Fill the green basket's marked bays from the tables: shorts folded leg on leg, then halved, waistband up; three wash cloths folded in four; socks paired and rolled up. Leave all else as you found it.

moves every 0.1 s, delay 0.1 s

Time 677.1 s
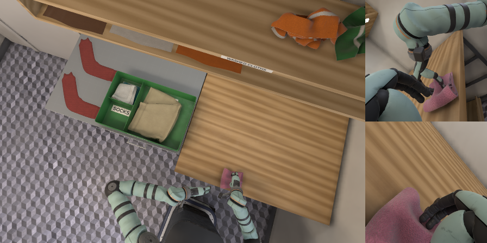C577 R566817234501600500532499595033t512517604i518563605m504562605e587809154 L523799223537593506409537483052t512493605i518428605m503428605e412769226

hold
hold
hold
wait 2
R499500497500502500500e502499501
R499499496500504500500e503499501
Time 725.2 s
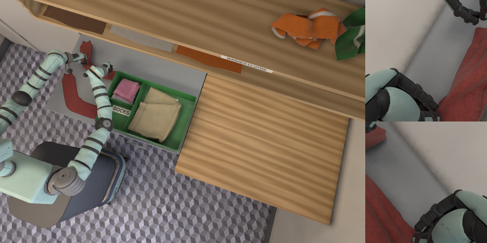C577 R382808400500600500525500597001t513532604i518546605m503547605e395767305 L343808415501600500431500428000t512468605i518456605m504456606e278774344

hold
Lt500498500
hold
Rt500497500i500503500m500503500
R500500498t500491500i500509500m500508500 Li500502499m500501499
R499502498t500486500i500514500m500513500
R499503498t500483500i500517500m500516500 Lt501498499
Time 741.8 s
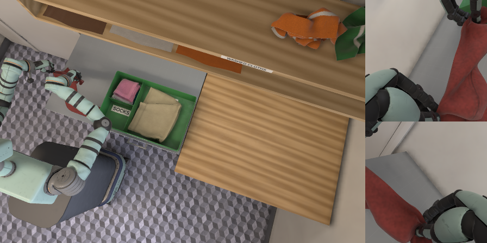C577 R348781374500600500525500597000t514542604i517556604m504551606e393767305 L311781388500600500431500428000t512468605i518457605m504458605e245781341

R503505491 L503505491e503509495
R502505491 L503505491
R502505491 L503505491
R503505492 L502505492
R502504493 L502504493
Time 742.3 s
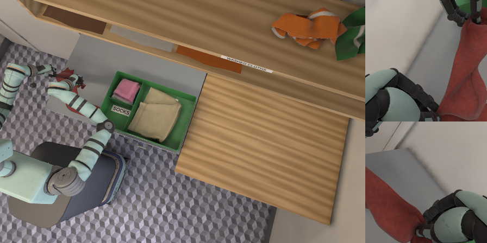C577 R349785369500600500525500597000t514542604i517556604m504551606e396771303 L312785384500600500431500428000t512468605i518457605m504458605e245785338

R501501495 L502501495
hold
hold
hold
hold
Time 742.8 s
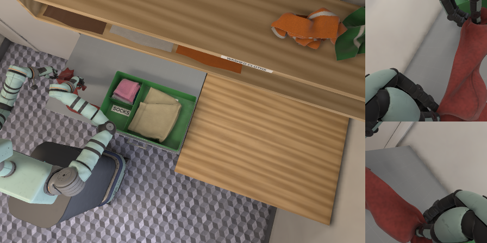C577 R350786368500600500525500597000t514542604i517556604m504551606e397772301 L313786382500600500431500428000t512468605i518457605m504458605e245786337

hold
L501499499
hold
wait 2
R501501495 L501500496
R502504492 L502503493
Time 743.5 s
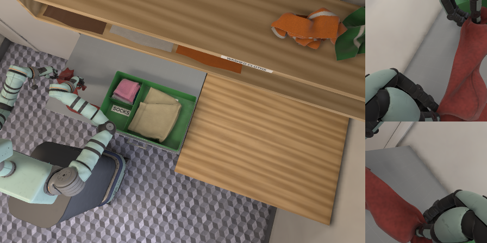C577 R350786368500600500525500597000t514542604i517556604m504551606e397772301 L313787382500600500431500428000t512468605i518457605m504458605e245786337

R503504492 L502504491
R503504492 L503504491
R503505491 L503504491
R503505490 L503505491
R502505490 L503505490
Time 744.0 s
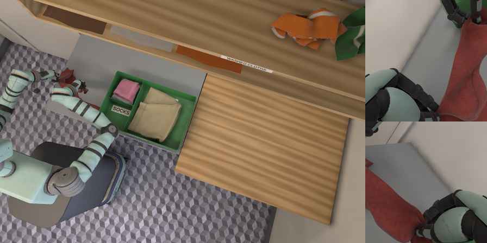C577 R351790363500600500525500597000t514542604i517556604m504551606e399775299 L314790378500600500431500428000t512468605i518457605m504458605e244788335

R503505490 L503505490
R503505490 L502505490
R503505490 L502505490
R503505489 L503505490
R504505489 L504505490
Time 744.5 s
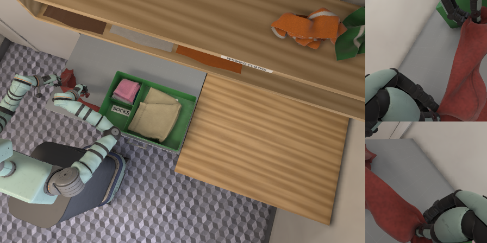C577 R353794358500600500525500597000t514542604i517556604m504551606e402779295 L315794373500600500431500428000t512468605i518457605m504458605e243791333

R504505489 L503505490e503508493
R503506489 L503505489
R503505489 L503505489
R504505489 L503505489
R504505489 L503505489
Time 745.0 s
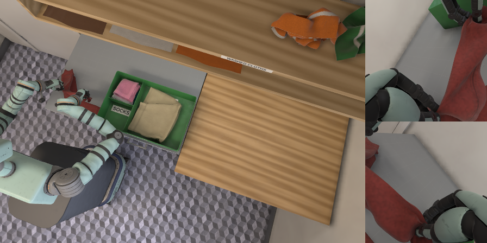C577 R355797353500600500525500597000t514542604i517556604m504551606e405782291 L317798368500600500431500428000t512468605i518457605m504458605e244795329

R504505489 L503505489
R504505489 L503504489
R504504488 L503504489
R504504488 L503504490
R504504489 L503504490
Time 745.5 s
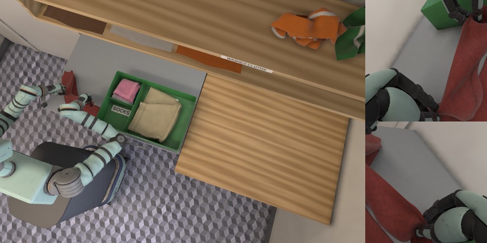C577 R357801347500600500525500597000t514542604i517556604m504551606e408785287 L319801362500600500431500428000t512468605i518457605m504458605e244797326

R504505490 L503505490
R504505490 L502505490
R504505490 L502504490
R503504490 L502504491
R503504491 L502505492
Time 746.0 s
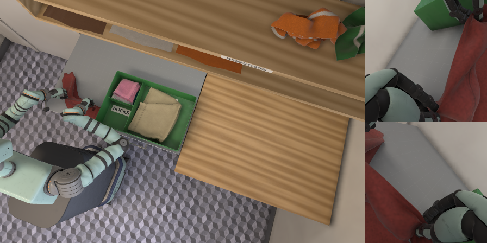C577 R359804342500600500525500597000t514542604i517556604m504551606e411788282 L320804357500600500431500428000t512468605i518457605m504458605e244800324

R503505492 L502506492
R502506492 L502505492
R502506492 L502505493
R502505493 L501506493
R502504494 L501505494
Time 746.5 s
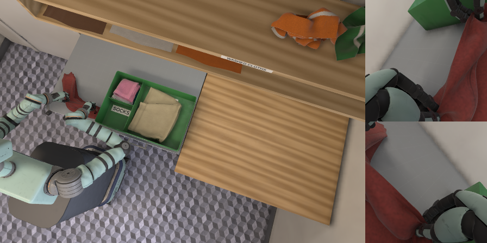C577 R361808338500600500525500597000t514542604i517556604m504551606e413790277 L321808354500600500431500428000t512468605i518457605m504458605e244802320

R501502496 L501502496
R500500498
hold
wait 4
R500498500
hold
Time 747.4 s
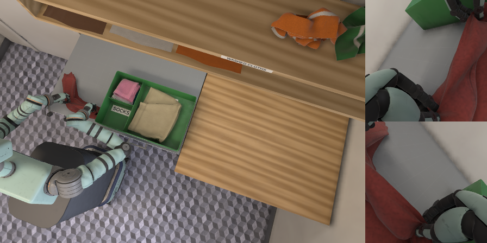C577 R361809337500600500525500597000t514542604i517556604m504551606e414791276 L321810353500600500431500428000t512468605i518457605m504458605e244803319

R500499499
hold
hold
R500502499 L500502499
R500506499 L500506500
R500507500 L499508500e499505493
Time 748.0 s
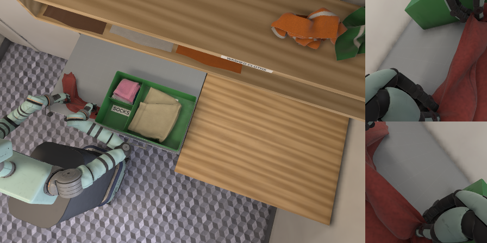C577 R361811337500600500525500597000t514542604i517556604m504551606e414791275 L321811353500600500431500428000t512468605i518457605m504458605e244803319

R500508500 L499508500
R500509499 L500508499
R501508499 L500508499
R501507499 L500508500
R500506499 L500507500
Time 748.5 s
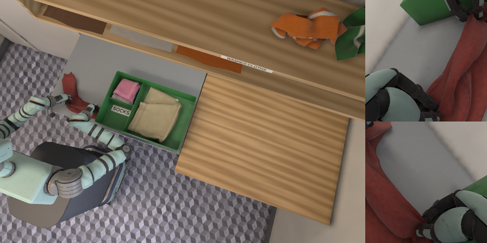C577 R361816337500600500525500597000t514542604i517556604m504551606e414793273 L321816353500600500431500428000t512468605i518457605m504458605e243805316

R500503499
hold
L499499499
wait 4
Rt502522489i500487496m500491496 Lt500500501i500499501m500497501
Rt500499499i500499500m500505499 Lt500512501i500486502m499484502
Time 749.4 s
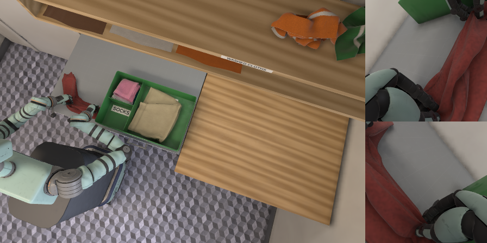C577 R362818337500600500525500597000t514542604i517556604m504551606e414793272 L321818353500600500431500428000t512468605i518457605m504458605e242806315

Rt499475502i500515501m500519500 Lt500525500i500476501m500475501
Rt499463502i500520501m500523500 Lt501527499i499470499m500475500
Rt499466501i500519500m500518500 Li499480498
Rt499478498i500509499m500510499 Li499489498m500488499
Rt500490498 Li500496499
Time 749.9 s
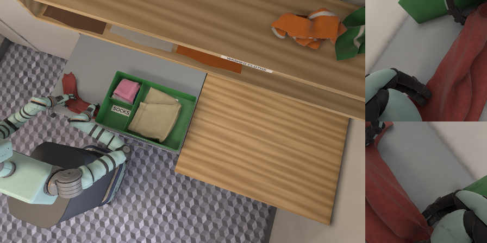C577 R362818337500600500525500597048t513512606i518574606m503572606e414793272 L321818353500600500431500428052t513494605i518428606m503431606e242806315

hold
Rt500498500 Li500499500
hold
hold
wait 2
R499492500 L500492500
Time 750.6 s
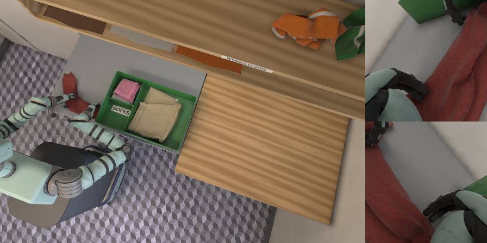C577 R362818337500600500525500597062t513502605i518577605m503576605e414793272 L321818353500600500431500428062t513498604i518424605m503424606e242806315

R498486500 L500485501
R498484500 L499483502
R498484500 L499485502
R499490499 L499490501
R500496499
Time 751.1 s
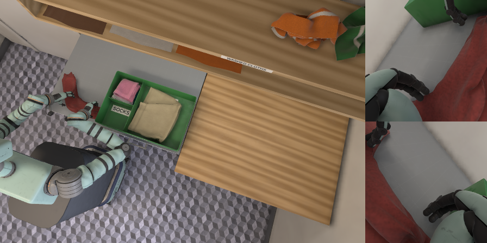C577 R361811338500600500525500597062t513502605i518577605m503576605e413792275 L321812354500600500431500428062t513498604i518424605m503424606e243804318

hold
hold
R499498500501500500500t500505500i500493500m500495500 L499497502500498500500t500494500i500506500m500505500
R499497500502500499500 L499496505500497500500
R499496500503500499500i500493500m500495500 L499496507500496500500t500494500i500505500m500505500
R498496501503499500500t500504500i500494500m500495500 L498495507500496500500t500495500i500505500m500505500
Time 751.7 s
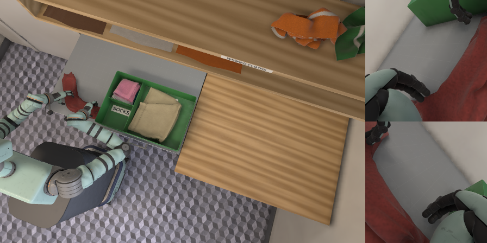C577 R361811338500600501525499597056t513504605i518573605m503574605e413792275 L321811355500600500432500426056t513495604i518427605m503426606e244803319

R498497501503499499500t500504500i500494500m500495500 L497495507501496500500t499495500i500505500m500505500
R498497501503500499500t500504500i500495500m500495500 L498496508501495500500t499495500i500505500m500505500
R498497500503499500500t500504500i500496500m500495500 L498496508500495500500t500496500i500505500m500506500
R498497500503499499500t500504500i500496500m500495500 L498496508500495500500t500496500i500505500m500506499
R499497500503500499500t500504500i500496500m500495500 L497497509500495500500t500496500i500505500m500506500
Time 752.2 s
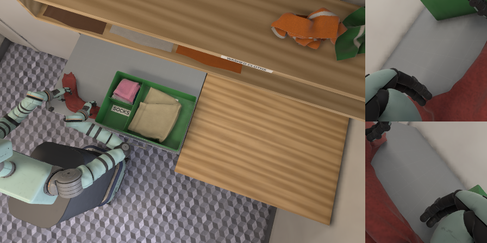C577 R360810339502600507523493597041t513511605i517564605m503566605e413792275 L320809360500600500439500420039t513487604i518435605m503435606e245802321

R498497501504500499500t500504500i500496500m500495500 L497497509500495500500t500496500i500505500m500505500
R498498500504499499500t500505500i500496500m500495500 L497497509501495500500t500496500i500505500m500505500
R498498500503499500500t500505500i500497500m500495500 L498497509501495500500t500496500i500505500m500506500
R498498500503499500500t500505500i500496500m500495500 L498497509500495500500t500496500i500505500m500505500
R498498500504499499500t500505500m500495500 L497498509500495500500t500496500i500505500m500505500
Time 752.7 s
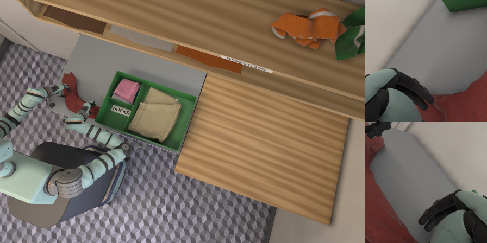C577 R359809340503599513522486597028t513517605i517558605m504558605e413792275 L318808366500600500448500415026t513482604i518443605m503443605e246802322

R499499500504499499500t500505500i500496500m500495500 L497499509500495500500t500496500i500505500m500505500
R498499500504499499500t500505500i500496500m500495500 L498499509500494500500t500495500i500505500m500505500
R498499499504499499500t500505500i500496500m500495500 L498499509501494500500t500495500i500505500m500506500
R498499499504499499500t500505500i500496500m500495500 L497499509501495500500t500495500i500505500m500506500
R498500499504500499500t500505500i500496500m500495500 L497499509500495500500t500495500i500505500m500506500
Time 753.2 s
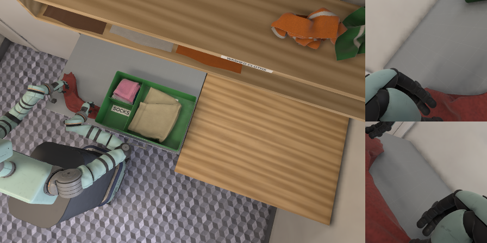C577 R358809341505598521520479596014t513524605i517552605m504550605e414792274 L317808372500600500457500410012t513475605i518451605m503451606e248801323

R498500500504500500500t500505500i500496500m500495500 L498500508500495500500t500495500i500506500m500505500
R498500500504499500500t500505500i500496500m500495500 L498501507500495500500t500495500
R499501499504499499500t500505500i500496500 L498501508500495500500t500495500
R499501499504499499500t500505500i500496501 L498500508501495500500t500495500
R499500499504499499500t500506500i500495500 L498501507501495500500i500502499
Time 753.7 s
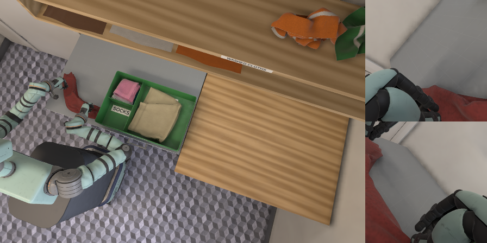C577 R357810341506596528518471594001t513531605i517546605m504543606e415793273 L316809377500600499466500406000t513468605i518457606m503458606e249800324

R499500499503499499500t500508498i500495498m500497499e504496500 L498501506500495500500t501492497i500507497m500503498
R499500499503500500500t501517493i499488495m500494497e503496501 L498501506500496500500t502484493i499512495m501506497
R499500499502500500500t501510496i500493497m500497498e502498500 Lt501489495i499508497m500504498
Rt501506498i500497499m500499499e501500500 Lt500498499i499503499m500499500
Rt501502499i500500499m500501500 Li499502499m500499500
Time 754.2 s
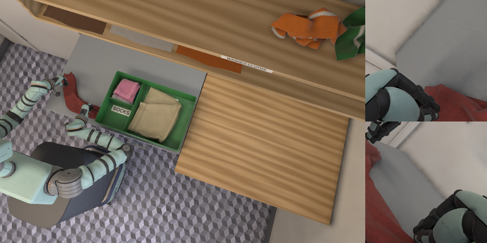C577 R357811341506594533517466592000t512536604i518541605m503540605e416792272 L315811381500600500473500404000t513464604i519459605m504460605e250800325

Rt501503499i500498499 Lt500499499i499502499
Rm501499500
R499499499 L500499499
R499502499 L500502500
R499504499i499497499 L500504500
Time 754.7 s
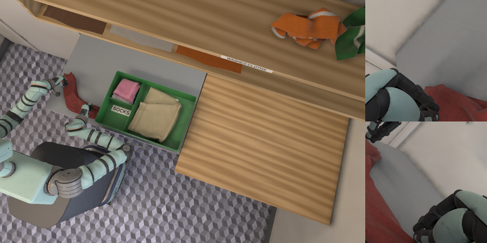C577 R357811341507594533517466592000t513536604i519543606m504541605e416792272 L315811381500600500473500404000t512466604i518458605m504459605e250800325

R499505499 L500506499
R499506498t500505498i499496499m500495499 L500507499
R499506498t502517493i498488495m500491497 L500507500
R499505499t504527486i498481490m500488494 L500506500
R499505499t504529484i498479489 L500506500
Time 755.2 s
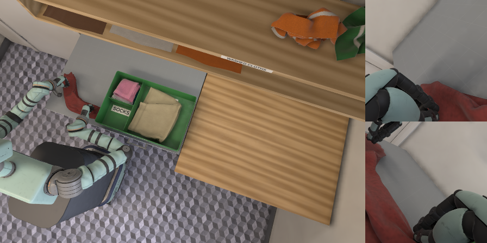C577 R356815341507594533517466592000t512537604i518543606m504539605e416793271 L315815381500600500473500404000t512466604i518458605m504459605e249801324

R499506498m501490494 L500506500
R499506498 L500506499
R499504499 L500505499
R499501499i498482490 Lt501495499i499506498m500503500
Lt502484494i498513494m500506497
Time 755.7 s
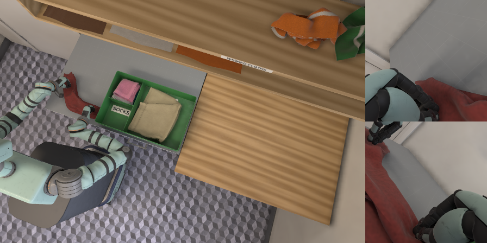C577 R356818341507594533517466592000t512539603i518541605m504538605e415794270 L315819381500600500473500404000t512466604i518458605m504459605e249801323

Lt504474487i497519490m501510495
Lt505472485i497520489
Lt505475486
Lm502509495
Li497517490
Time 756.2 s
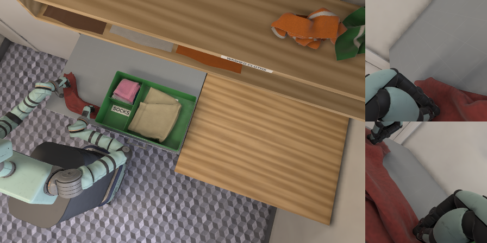C577 R356818341507594533517466592000t511540603i518540604m503538605e415794270 L315819381500600500473500404000t511460602i518463604m503461604e249801323

R500499499
R500500499 L500499499
Lt505477487
R500500499
hold
hold
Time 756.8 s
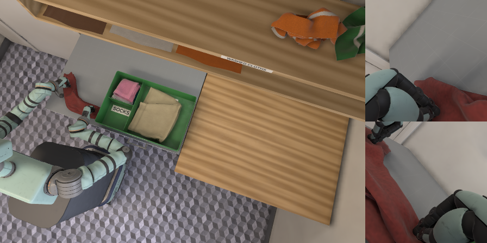C577 R356819341507594533517466592000t511540603i518540604m503538605e415794270 L315819381500600500473500404000t511460602i518463604m503461605e249801323

R497499498 L502499502500502500500
R495499497 L504499504500505500500
R495499496 L505499505500507500500
R494499496500499500500e499499503 L505499506500507500500
R493499496 L505498507500508500500
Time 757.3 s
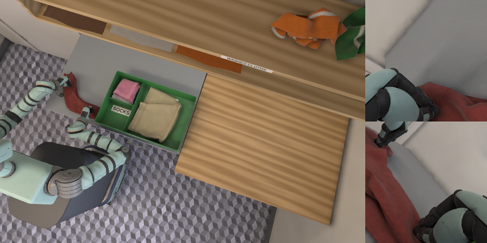C577 R354819340507594533517466593000t511540603i518540605m503538605e414795270 L317819383500600500465500406000t511460602i518463604m503462604e249800325

R493499496 L506499507500508500500
R493499496 L506499506501508499500
R493499497 L506498505501508499500
R493499497500499500500 L506499505500508500500
R492499497 L506499505500508500500
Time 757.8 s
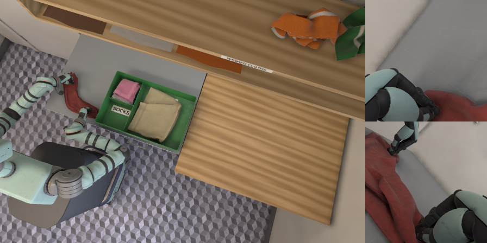C577 R350819338506594533516466593000t511540603i518540605m503538605e411797271 L320819387500600500451500413000t511460602i518463604m503462604e249797328

R493498497 L506498504500507500500
R494499498 L505498503500506500500
L503499502
hold
L500498499
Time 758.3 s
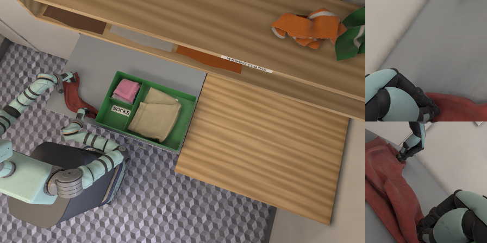C577 R347819337506594533515466593000t511540603i518540605m503538605e409798271 L323819389500600500443500418000t511460602i518463604m503462604e250794331

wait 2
R502498500 L497499499500499500500
R504498500 L494499498500498500500
R506499501 L493499498500497500500
R506499501 L493499498500496500500
R507499501 L492499498500496500500
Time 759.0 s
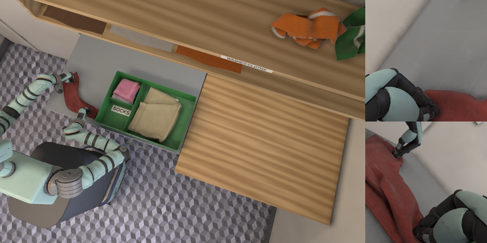C577 R349819338506594533515466593000t511540603i518540604m503538605e410797271 L321819389500600500445500416000t511460602i518463604m503462604e248795330

R507499502500501500500 L491499498500496500500
R507498502 L491499498500496500500
R507499501e507494501 L492499498500496500500
R507499501e507493501 L492499499500496500500
R506498501e506495500 L492498499500496500500
